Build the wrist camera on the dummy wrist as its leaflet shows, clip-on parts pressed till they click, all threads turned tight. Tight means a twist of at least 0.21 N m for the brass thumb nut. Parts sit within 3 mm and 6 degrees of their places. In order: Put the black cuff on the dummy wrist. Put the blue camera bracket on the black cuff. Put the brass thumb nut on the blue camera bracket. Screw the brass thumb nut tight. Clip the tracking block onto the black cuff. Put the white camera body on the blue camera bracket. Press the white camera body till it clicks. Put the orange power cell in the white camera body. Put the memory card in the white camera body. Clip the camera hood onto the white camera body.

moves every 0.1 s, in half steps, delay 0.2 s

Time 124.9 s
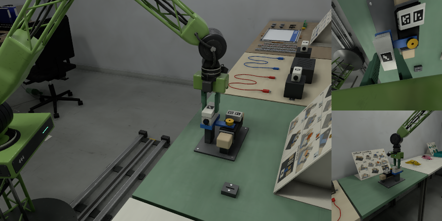C529 R528629473500600500590500456035e434499475

R500518500
R500522500
R500526500
R500526500
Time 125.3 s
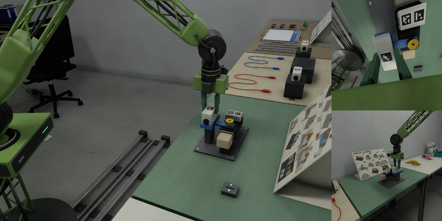C529 R528630473500600500590500456035e435499475

hold
R500522500
R500518500
R498512500
R498508498
R498502498
hold
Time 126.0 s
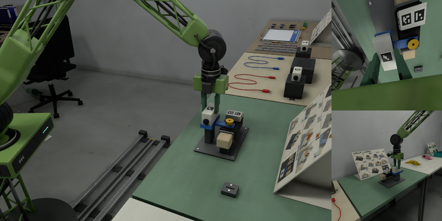C529 R528630473500600500590500456035e435499475

R498500500
hold
hold
R500500500500500500514
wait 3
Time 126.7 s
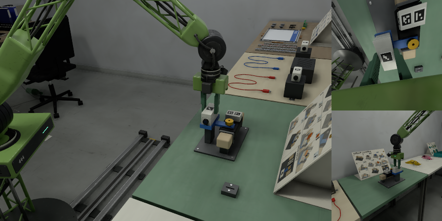C529 R528630472500600500590500456035e434499475

R500498500
R500488500
R498470500
R494444499499500496500
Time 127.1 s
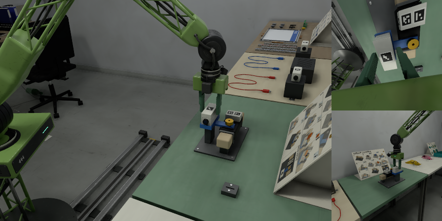C529 R528630473500600500590500456049e434499475

R488422500501500490521
R474408501500500482500
R464410501499500476500
R452428502500500468500
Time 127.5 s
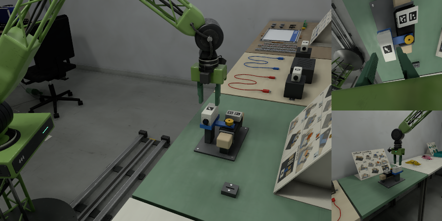C529 R526619472504600500590497456049e427492475

R446454501499500464500
R442476502499500462500
R444490502499500462500
R450496501500500468500
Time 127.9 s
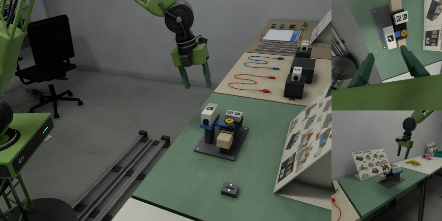C529 R516603473526596499587476456070e405477476

R458494502499500474500
R472496500499500480500
R482498500500500488500
R492500499499500496500
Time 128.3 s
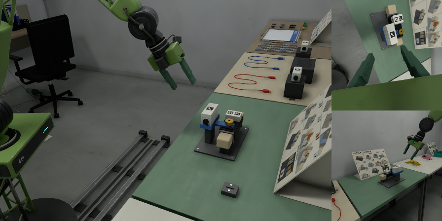C529 R505602473550587498578455456070e389469477

hold
hold
hold
hold
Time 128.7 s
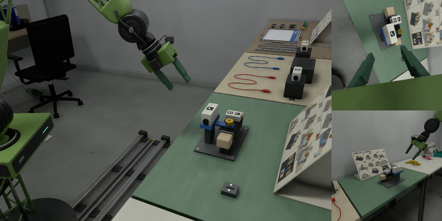C529 R503601473555584498575450457070e386467477

hold
hold
hold
hold
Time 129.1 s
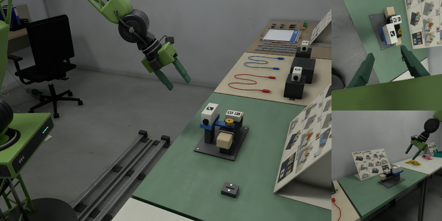C529 R503601473554584498575450457070e386467477

hold
hold
hold
hold
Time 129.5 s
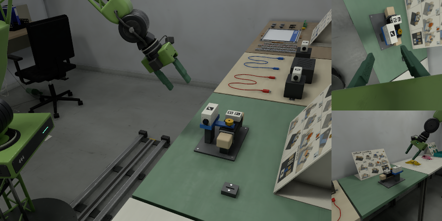C529 R503601473554584498575450457070e386467477

done
